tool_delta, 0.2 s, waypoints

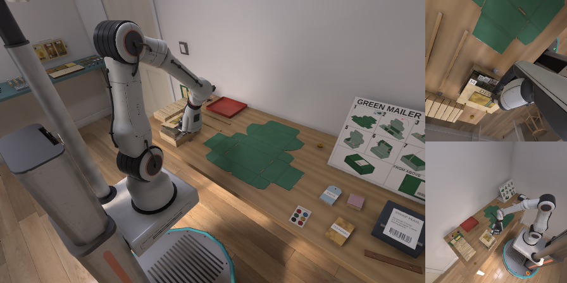R -222 634 1021, -67 42 62, 19 90 -40, 0, tips 21 60 175, 23 77 178, 9 64 89, -14 61 79, -31 59 72. Base. Camera 749, -6 60 80, 99 10 0

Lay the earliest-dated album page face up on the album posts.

R499500502t504526489i506470486m500500500r500500499l501500501 B500500500
